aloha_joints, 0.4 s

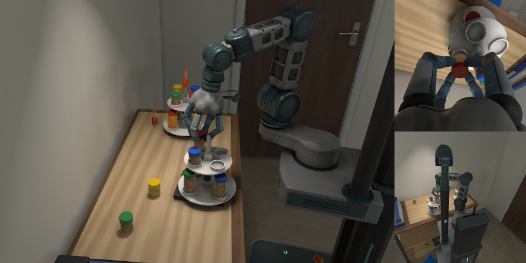R joints 23 -66 -13 124 4 59 -37, 441 134 211, 15 10 -98, 21 97 13, 34, tips 0 -27 157, 26 0 157, 0 26 157, -27 0 157. Torso joints 579. Base. Camera 200 1084 806, 22 -83 -51, -96 -26 2
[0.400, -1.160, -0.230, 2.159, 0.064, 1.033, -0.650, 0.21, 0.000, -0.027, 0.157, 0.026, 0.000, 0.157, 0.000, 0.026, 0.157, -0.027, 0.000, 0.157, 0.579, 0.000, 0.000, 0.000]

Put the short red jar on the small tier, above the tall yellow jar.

[0.403, -1.169, -0.231, 2.194, 0.069, 0.988, -0.647, 0.12, 0.000, -0.015, 0.151, 0.008, 0.000, 0.148, 0.000, 0.005, 0.147, -0.008, 0.000, 0.148, 0.579, 0.000, 0.000, 0.001]
